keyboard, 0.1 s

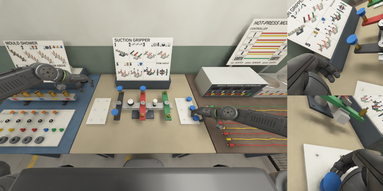R 356 603 275, 0 100 0, -71 0 70, 39, tips 13 13 104, 20 65 105, 5 65 106, -8 34 55, -18 33 50. L -331 421 378, 0 100 0, -64 0 -77, 40, tips 13 -13 105, 20 -66 106, 5 -66 106, -8 -33 56, -18 -33 50. Base. Head 0 52. Camera 642, 0 79 61, 100 0 0

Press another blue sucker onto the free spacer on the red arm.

R> x8 thumb 0 1 0 index 0 -1 0 middle 0 -2 0
